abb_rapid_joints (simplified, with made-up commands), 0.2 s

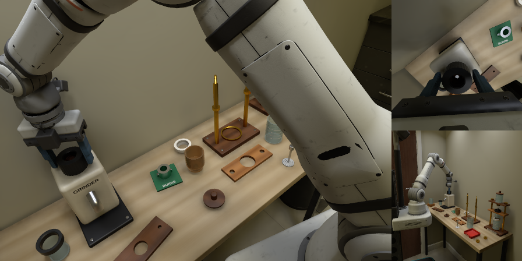R joints -45 34 90 0 56 -119, 475 416 197, 1 1 -100, -27 -96 -1, 69. Torso joints 495. Camera -11 274 608, 72 -24 -65, -37 -92 -7
MoveAbsJ [-45.1,34.3,89.5,0.0,55.7,-119.4], v10, fine, tool0;
g_MoveTo 68.6;
Set_torso [495.0];

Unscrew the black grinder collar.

MoveAbsJ [-45.1,34.2,89.7,-0.1,55.6,-107.8], v10, fine, tool0;
